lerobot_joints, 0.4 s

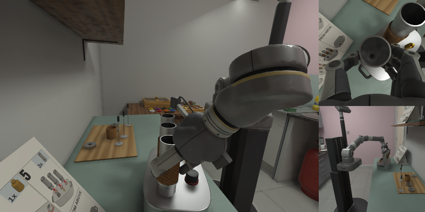R joints -94 69 -61 54 -13 103 156, 420 563 186, 42 -44 -80, -72 -70 1, 58, tips 0 -39 175, 30 35 178, 0 42 179, -30 33 177. Torso joints 742. Base. Camera 446 896 419, 2 -97 -24, -100 -3 4
{"j1.pos": -94.2, "j2.pos": 69.2, "j3.pos": -61.2, "j4.pos": 54.3, "j5.pos": -13.3, "j6.pos": 103.0, "j7.pos": 156.3, "grip.pos": 38, "thumb_x.pos": 0.0, "thumb_y.pos": -38.9, "thumb_z.pos": 175.3, "index_x.pos": 30.3, "index_y.pos": 34.5, "index_z.pos": 178.0, "middle_x.pos": 0.0, "middle_y.pos": 42.3, "middle_z.pos": 178.6, "ring_x.pos": -30.3, "ring_y.pos": 32.9, "ring_z.pos": 177.4, "t1.pos": 742.4, "forward.pos": 0.0, "left.pos": 0.0, "turn_left.pos": 0.0}

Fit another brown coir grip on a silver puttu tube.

{"j1.pos": -94.7, "j2.pos": 68.9, "j3.pos": -61.4, "j4.pos": 55.1, "j5.pos": -13.5, "j6.pos": 102.7, "j7.pos": 156.4, "grip.pos": 45, "thumb_x.pos": 0.0, "thumb_y.pos": -46.6, "thumb_z.pos": 176.3, "index_x.pos": 30.3, "index_y.pos": 42.3, "index_z.pos": 178.0, "middle_x.pos": 0.0, "middle_y.pos": 45.0, "middle_z.pos": 178.6, "ring_x.pos": -30.3, "ring_y.pos": 41.9, "ring_z.pos": 177.4, "t1.pos": 742.9, "forward.pos": 0.0, "left.pos": 0.0, "turn_left.pos": 0.0}
